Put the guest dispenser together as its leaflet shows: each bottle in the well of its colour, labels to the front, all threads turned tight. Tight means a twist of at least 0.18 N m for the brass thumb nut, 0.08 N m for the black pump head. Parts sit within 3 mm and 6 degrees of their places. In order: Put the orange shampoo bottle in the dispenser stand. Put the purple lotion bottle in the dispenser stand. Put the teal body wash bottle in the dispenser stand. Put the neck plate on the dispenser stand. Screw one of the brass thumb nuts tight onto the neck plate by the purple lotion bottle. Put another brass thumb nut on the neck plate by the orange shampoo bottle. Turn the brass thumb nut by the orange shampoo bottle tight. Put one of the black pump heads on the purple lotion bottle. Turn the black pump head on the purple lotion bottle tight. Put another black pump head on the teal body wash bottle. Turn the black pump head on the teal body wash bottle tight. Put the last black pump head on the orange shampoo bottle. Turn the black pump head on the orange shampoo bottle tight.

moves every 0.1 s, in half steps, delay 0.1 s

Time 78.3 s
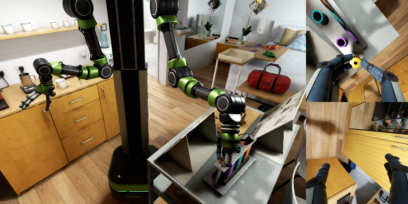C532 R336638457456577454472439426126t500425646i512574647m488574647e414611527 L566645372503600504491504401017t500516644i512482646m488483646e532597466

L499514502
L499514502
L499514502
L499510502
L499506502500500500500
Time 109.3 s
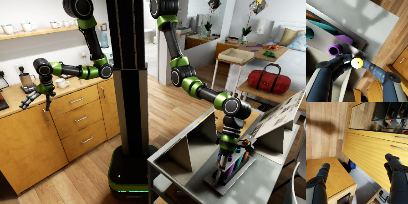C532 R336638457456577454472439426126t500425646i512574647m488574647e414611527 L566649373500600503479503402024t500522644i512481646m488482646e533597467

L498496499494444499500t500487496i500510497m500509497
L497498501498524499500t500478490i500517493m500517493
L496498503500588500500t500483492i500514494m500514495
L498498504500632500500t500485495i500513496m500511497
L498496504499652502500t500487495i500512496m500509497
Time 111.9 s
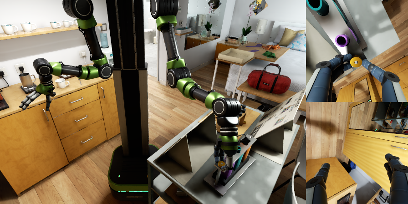C532 R336638457456577454472439426126t500425646i512574647m488574647e414611527 L566649372500600500506500400022t500520645i512480646m488481646e530599469

L500498504502596501500t500483493i500515495m500514495
L498498504499634502500t500488495i500509497m500509497
L498498504499652502500t500487495i500509497
L498496504498660504500
L498496504498662504500t500486495m500509497
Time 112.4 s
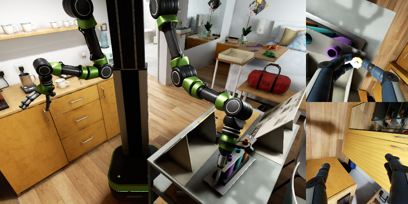C532 R336638457456577454472439426126t500425646i512574647m488574647e414611527 L566650373502600502431503427017t500518644i512483646m488485645e538592462

L499496502500662504500i500510497
L498496504499646506500t500489496i500507498m500507498
L497496501500564504500t500496499i500502499m500502499
L497496501500470504500t500501500i500499500m500499500
L499496502499396502500t500502500i500498500m500498500
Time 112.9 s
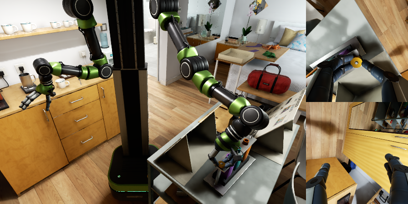C532 R336638457456577454472439426126t500425646i512574647m488574647e414611527 L566650373501600501401501488019t500519644i512482646m488483646e544579451

L499496502500358500500t500503500i500497500m500498500
L498496504498344499500
L496496503498340499500
L496498503496338500500
L497498501496346500500t500498501i500502501m500501501
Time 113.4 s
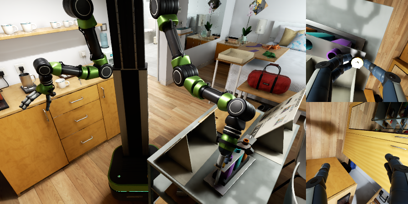C532 R336638457456577454472439426126t500425646i512574647m488574647e414611527 L566649373501600503458503409025t500522645i512480646m488481646e535595465

L496496498494388499500t500499500i500500501m500500501
L499496497496444498500t500490497i500507498m500507498
L497498501498518499500t500481492i500514495m500514495
L499498502500578500500t500478491i500517494m500517494
L498498504499616502500t500482493i500514495m500513495
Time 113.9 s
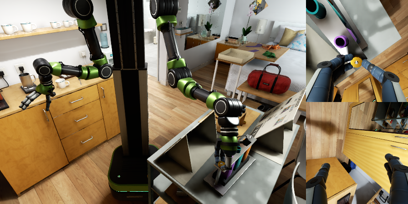C532 R336638457456577454472439426126t500425646i512574647m488574647e414611527 L566650373500600502488502401017t500518644i512484645m488485645e532598468

L498498504499634502500i500512496m500512496
L498496504498642504500t500484494m500511496
L496496503498630504500t500488496i500508497m500508497
L497496501496558503500t500496499i500503499m500503499
L499496502496474503500t500501500i500499500m500499500
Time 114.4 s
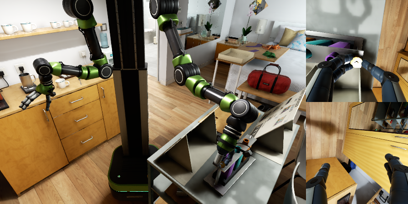C532 R336638457456577454472439426126t500425646i512574647m488574647e414611527 L566650373501600501419502441018t500518644i512483646m488484645e539589459

L500498500497408501500t500502500i500498500m500498500
L500498500500374500500t500502500
L497498501500362500500
L497496501498366499500
L498496499496400498500
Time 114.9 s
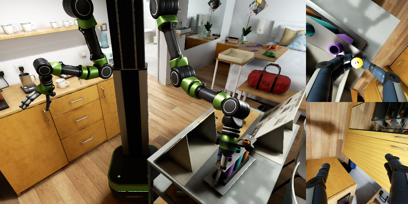C532 R336638457456577454472439426126t500425646i512574647m488574647e414611527 L566650373500600502482502402023t500522644i512481646m488482646e533597467

Lt500499499
hold
L499498502498492499500t500499500i500499500m500498500
Li500498500
hold
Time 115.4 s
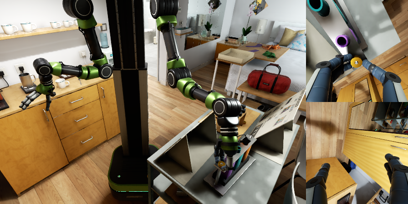C532 R336638457456577454472439426126t500425646i512574647m488574647e414611527 L566649372500600501507501400023t500521644i512480646m488481646e530599469

Li500499500
Lt500499502i500502501m500502501
Li500503501
L501498503500502500500t500498501m500503501
Lt500498500i500501500m500501500
L501498503497506501500t500492497i500506498m500505498
L499498502497526501500t500486494i500510496m500509496
L498498504500550500500t500485494i500512496m500511496
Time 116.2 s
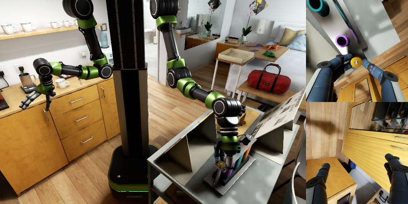C532 R336638457456577454472439426126t500425646i512574647m488574647e414611527 L566649372500600500505500400019t500518645i512482646m488483646e531599469

L498498504500568500500t500484493i500512496m500512496
L498496504500576500500t500481492i500515495m500514495
L498496504499580502500t500479490i500516494m500516494
L498496504499582502500t500477489i500518493m500517493
L498496504499582502500i500517493
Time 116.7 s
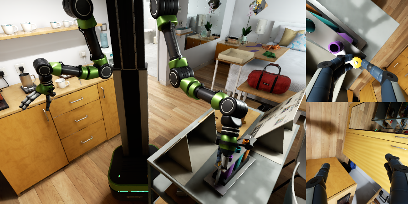C532 R336638457456577454472439426126t500425646i512574647m488574647e414611527 L566650373500600501460501408016t500517644i512483646m488485646e535595466

L498496504499582502500m500516493
L498496504499582502500t500478489
L498496504499582502500
L499496502500582500500
L501496503500580500500
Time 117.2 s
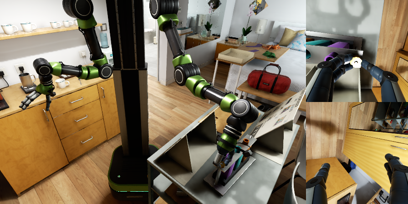C532 R336638457456577454472439426126t500425646i512574647m488574647e414611527 L565650373500600500418500443016t500517644i512483646m488485645e540588458

L501496503499566502500t500477489i500519492m500516493
L503494499499550502500t500476488i500521491
L502494496499538502500i500523491m500513495
L503494495500532500500
L500494496498530499500t500478489i500523490m500510495
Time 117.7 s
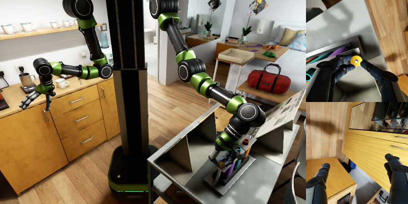C532 R336638457456577454472439426126t500425646i512574647m488574647e414611527 L565650374500600500402500478013t500516643i512481646m488490644e543582453

L500494496498526499500
L500496496498520499500t500479490m500508496
hold
hold
L499500502500500500500
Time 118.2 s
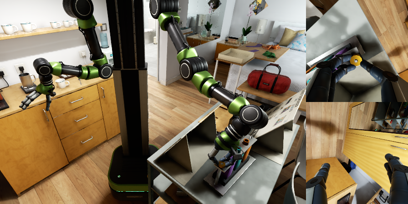C532 R336638457456577454472439426126t500425646i512574647m488574647e414611527 L565650374500600500400500491013t500515643i512480646m488491644e544579451

hold
L500498500i500525489m500507497
hold
hold
L501496494500510500500
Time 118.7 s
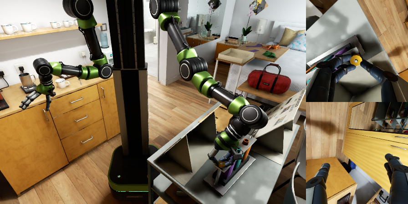C532 R336638457456577454472439426126t500425646i512574647m488574647e414611527 L565650374500600500400500490013t500515643i512480646m488491644e544580451

L501494489498520499500
L502494488498528499500
L502494488498530499500
L501494489498528499500i500527488m500506497
L500494491498522499500
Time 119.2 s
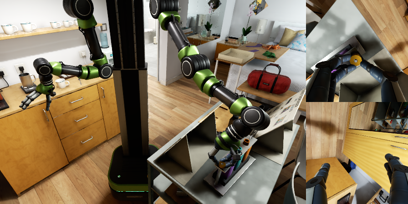C532 R336638457456577454472439426126t500425646i512574647m488574647e414611527 L566650374500600500400500505013t500515643i512479646m488492644e545574447

L498496492498516499500
Lt500478490i500529488m500504499
hold
hold
hold
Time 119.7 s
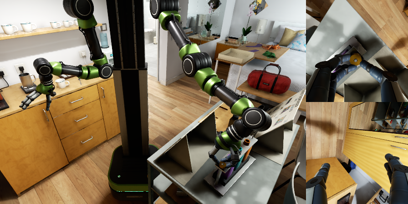C532 R336638457456577454472439426126t500425646i512574647m488574647e414611527 L566650374500600500401500511011t500514643i512478646m488494644e545573446

L498496492t500481491i500529487m500502499
Lt500482492i500527489m500500499
hold
Lt500487495i500522492m500499500
L498496495t500495498i500508498m500500501
L499498497t500501500i500499500
L501498498500502500500t500502500i500498500m500498500
Lt500502500i500497500m500496500
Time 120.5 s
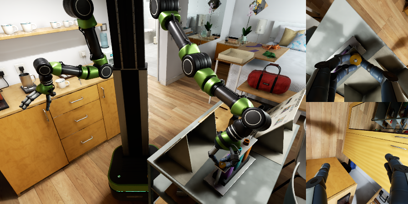C532 R336638457456577454472439426126t500425646i512574647m488574647e414611527 L566650374500600500401500511015t500518644i512476647m488494643e545573446

Lt500503500i500496500m500494501
L500496496t500506500i500494500m500483502
Lt500507501i500494500m500478503
Li500495500m500475504
Li500499500m500481503
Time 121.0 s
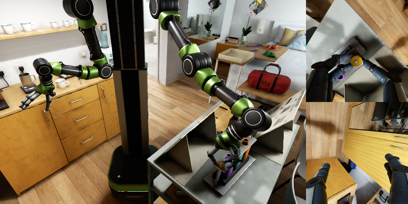C532 R336638457456577454472439426126t500425646i512574647m488574647e414611527 L566649373500600500401500512034t500525644i512471646m488476646e546573446

Lt500501501i500504500m500497501
Li500505500m500505500
hold
L499496506
L498498508
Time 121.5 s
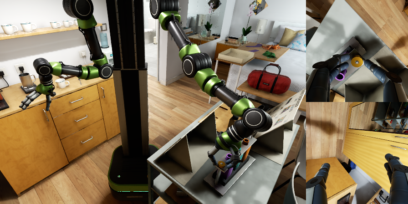C532 R336638457456577454472439426126t500425646i512574647m488574647e414611527 L566649373500600500401500512034t500526645i512475646m488474647e546573446

hold
hold
L498496504
hold
hold
hold
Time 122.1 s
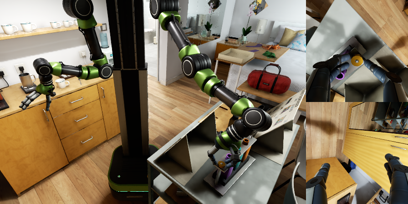C532 R336638457456577454472439426126t500425646i512574647m488574647e414611527 L566649374500600500401500512034t500526645i512475646m488475647e545574447

L500478504500498500500t500502500i500498500m500498500
L504458509498492499500
L520446526496478498500t500502500
L539448550496464498500
L564458584496446500500
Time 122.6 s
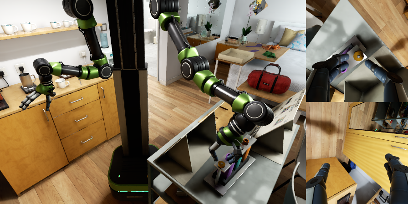C532 R336638457456577454472439426126t500425646i512574647m488574647e414611527 L569643377501600499400501502037t500528645i512473646m488473647e545581453

L583468612496434500500
L595478637497428501500
L598486647499426502500
L598492652504428502500
L598498652505428503500
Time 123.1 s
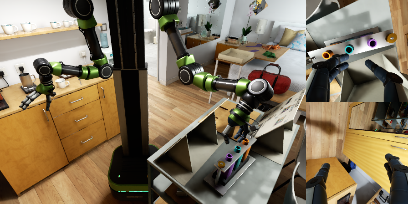C532 R336638457456577454472439426126t500425646i512574647m488574647e414611527 L587638401501600498410500457038t500528645i512473646m488473647e546596474

L601498651504426502500
L601500651504424502500
L604498650502420501500
L604498650502420501500
L604498650500420500500
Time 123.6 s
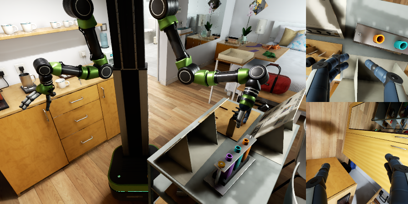C532 R336638457456577454472439426126t500425646i512574647m488574647e414611527 L608638431499600499444499417038t500528645i512473646m488473647e547602491

L605498648501420503500
L605498648500420504500
L605498648499420506500
L605500648501420507500
L603500648502422505500
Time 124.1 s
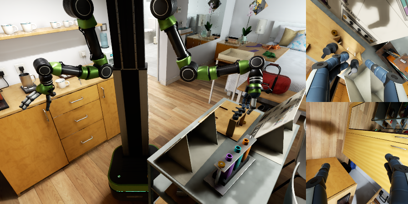C532 R336638457456577454472439426126t500425646i512574647m488574647e414611527 L629639460496600498496498400038t500528645i512473646m488473647e551603503

L593506636502428505500
L579518619503434504500
L560546588503444504500
L541576560503452504500
L522612532502458505500
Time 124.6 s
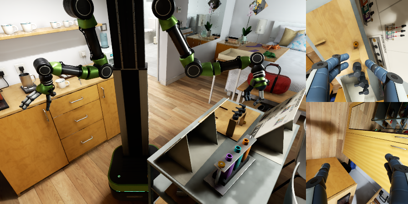C532 R336638457456577454472439426126t500425646i512574647m488574647e414611527 L644645482493600496539500408038t500528645i512473646m488473647e557601509

L509634516502462505500
L500630504503468504500
L497606501504476502500
L496566500502486501500
L496534500
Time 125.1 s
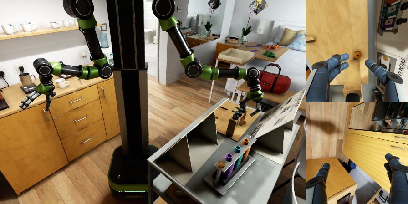C532 R336638457456577454472439426126t500425646i512574647m488574647e414611527 L646667484490599496558503418038t500528645i512473646m488473647e556601510

L496512500
hold
hold
hold
hold
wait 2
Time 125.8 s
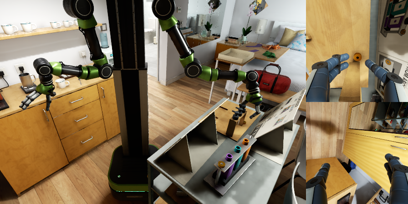C532 R336638457455577454472439426126t500425646i512574647m488574647e414611527 L646669483490599496558502419038t500528645i512473646m488473647e556601510

L497498496
hold
L497498496
hold
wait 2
L494512499
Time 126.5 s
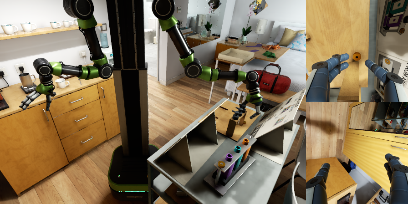C532 R336638457455577454472439426126t500425646i512574647m488574647e414611527 L646669483490599496558502419038t500528645i512473646m488473647e556601509

L489528494
L483542489
L482548488t500496500i500504500m500504500
L485550490t500489500i500511500m500512500
L489546494501500498500t500493498i500505499m500505499
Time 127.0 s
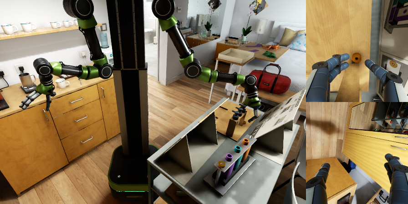C532 R336638457456577454472439426126t500425646i512574647m488574647e414611527 L643677481490599496558503419030t500524646i512477646m488476647e555601509

L494532499t500498500i500502500m500502500
Lt500496500i500504500m500504500
Lt500490497i500508498m500508498
L497500501t500480492i500516495m500516495
Lt500479489i500517493m500517493
